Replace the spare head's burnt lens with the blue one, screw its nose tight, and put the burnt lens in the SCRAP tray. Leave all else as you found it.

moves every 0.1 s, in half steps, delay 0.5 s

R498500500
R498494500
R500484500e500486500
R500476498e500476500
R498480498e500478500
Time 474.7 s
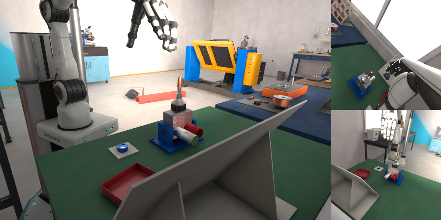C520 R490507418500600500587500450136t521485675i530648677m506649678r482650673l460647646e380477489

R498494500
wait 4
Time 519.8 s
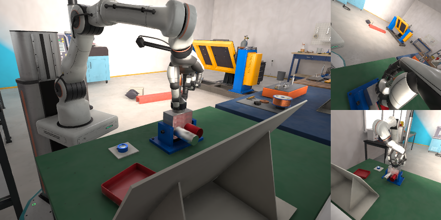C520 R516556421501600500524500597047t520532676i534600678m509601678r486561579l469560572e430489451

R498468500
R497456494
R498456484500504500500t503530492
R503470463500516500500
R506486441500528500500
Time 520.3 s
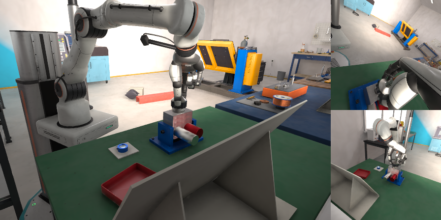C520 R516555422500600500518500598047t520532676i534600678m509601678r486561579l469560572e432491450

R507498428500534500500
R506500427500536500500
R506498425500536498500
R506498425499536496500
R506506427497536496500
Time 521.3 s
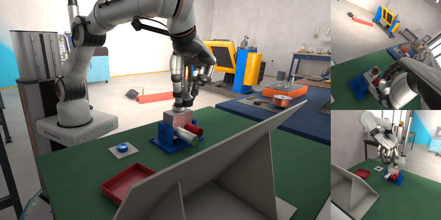C520 R519546397499600501553499585047t520532676i534600678m509601678r486561579l469560572e434499438

R500568488497536496500
R501570490497536496500
R499574492496532497500
R497574494496524497500
R498572498498514498500
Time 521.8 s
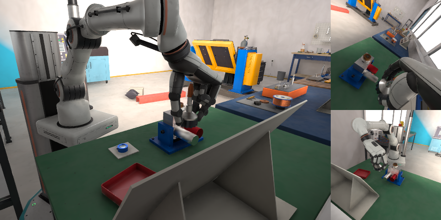C520 R520555383498600502576500565047t520532676i534600678m509601678r486561579l469560572e431500434

R500566500
R500548502t504530492
R498530502
R498518502
R498514500
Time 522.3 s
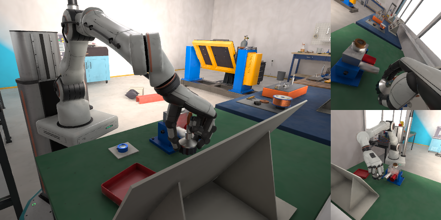C520 R521577379499600501593500536047t520532676i534600678m509601678r486561579l469560572e426494439

R498508500
hold
hold
Rt501516497i499492499m500492498
R498496502t499500500i500499500m500499500
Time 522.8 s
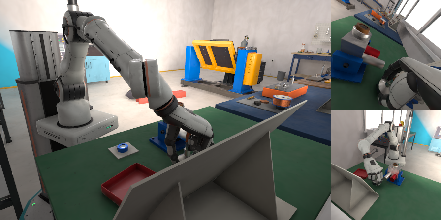C520 R521589379500600501594500534047t521532676i534600678m509601678r486561579l469560572e427495438

Rt500499500i500501500m500501500
R498496500t500499500i500502500m500502500
Rt500499500i500502500m500502500
Rt500498500i500503500m500503500
Rt500492500i500508500m500508500r500497504l501498504
Rt500491500i500509500m500508500r500496505l500498504
Rt500494500r500497509l501497508
Rr500499505l500499505
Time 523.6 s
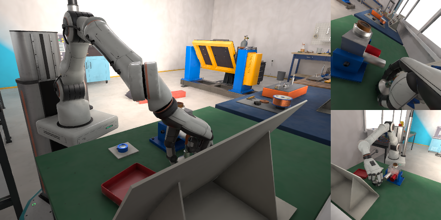C520 R521591379500600501594500534052t521529677i534602678m509603678r486561579l469560572e427495438

Rl501499503
R498494502r500500503l500500502
R498478502l501500502
R498456502r500500503l501500502
R498434500r500500503l501500502
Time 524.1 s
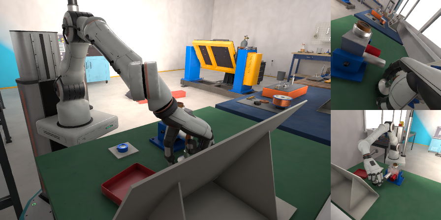C520 R521590379500600501594500534069t521521677i534611678m509612678r486558585l469557577e427495437

R498418500r500500503l500500502
R498406502l500500502
R498400502l500499502
R499396506
R496402517500502500500t500503500i500497500m500497500
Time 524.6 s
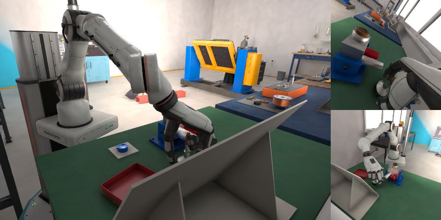C520 R521584379500600500594500534070t521521677i534612678m509612678r486557591l470556582e426494438

R493428541500514500500t500505500i500495500m500494500
R490456564500526500500
R489480580500532500500t500504500i500495500m500494500
R487490586500534500500t500504500i500495500m500495500
R487496584500536500500t500504500
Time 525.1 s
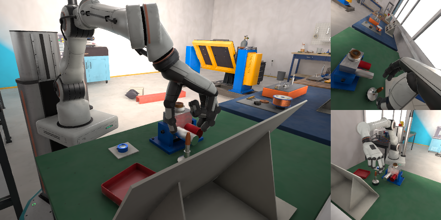C520 R521558380500600500594500534069t521521677i534612678m509612678r486557594l469555585e424491441

R485496585500536500500t500504500
R485494585500534500500i499498500m500498500l501500499
R487494582500534500500t501506499i499496500m500497499r500500497l501501497
R489494570500528500500t500501500i500499500m500501500r499500500l501500500
R493496553500522500500i500501500m500501500r500500501l500500501
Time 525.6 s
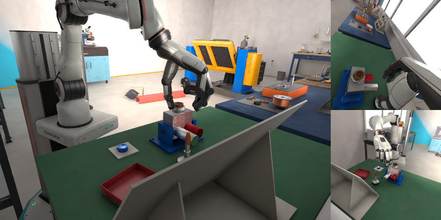C520 R518550398500600500600500508055t521527677i534604678m509603678r486557594l469555585e412479459

R496498529m500502500
Ri500501500
R498498500502500500500
hold
hold
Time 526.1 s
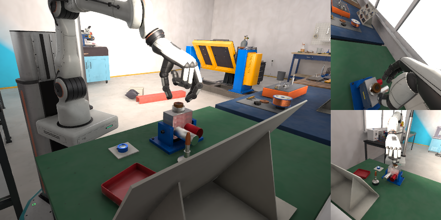C520 R515549419500600500597500477047t522532676i533600678m509601678r486557592l470556584e397473477

R496518503
R494534503
R496536503
R498526500
R498514500
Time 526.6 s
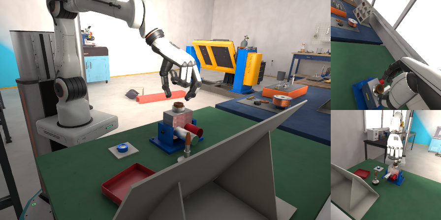C520 R515549421501600500597500474049t521531677i534602678m509602678r486557594l470555585e394473479

hold
hold
Rt500503500i500497500m500498500
Rt500509500i500491500m500492500
Rt500512500i500488500m500488500
